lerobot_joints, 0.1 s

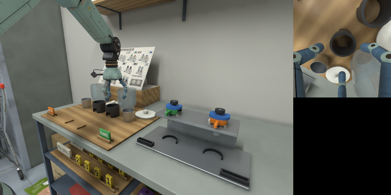R joints -13 31 86 -3 56 4, 530 120 113, -1 -1 -100, 98 19 -1, 84, tips 0 -50 146, 43 25 147, -43 25 146. Torso joints 276. Base. Camera 15 -434 311, 80 54 -26, 56 -83 0
{"j1.pos": -12.8, "j2.pos": 31.2, "j3.pos": 85.9, "j4.pos": -2.8, "j5.pos": 55.8, "j6.pos": 3.5, "grip.pos": 59, "thumb_x.pos": 0.0, "thumb_y.pos": -49.7, "thumb_z.pos": 146.3, "index_x.pos": 43.1, "index_y.pos": 25.0, "index_z.pos": 146.8, "middle_x.pos": -43.3, "middle_y.pos": 25.0, "middle_z.pos": 146.5, "t1.pos": 276.2, "forward.pos": 0.0, "left.pos": 0.0, "turn_left.pos": 0.0}

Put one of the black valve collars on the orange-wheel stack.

{"j1.pos": -13.5, "j2.pos": 32.1, "j3.pos": 85.9, "j4.pos": -2.9, "j5.pos": 54.7, "j6.pos": 1.3, "grip.pos": 59, "thumb_x.pos": 0.0, "thumb_y.pos": -49.7, "thumb_z.pos": 146.4, "index_x.pos": 43.9, "index_y.pos": 25.7, "index_z.pos": 146.2, "middle_x.pos": -43.2, "middle_y.pos": 25.5, "middle_z.pos": 146.7, "t1.pos": 276.2, "forward.pos": -0.1, "left.pos": 0.1, "turn_left.pos": 0.0}
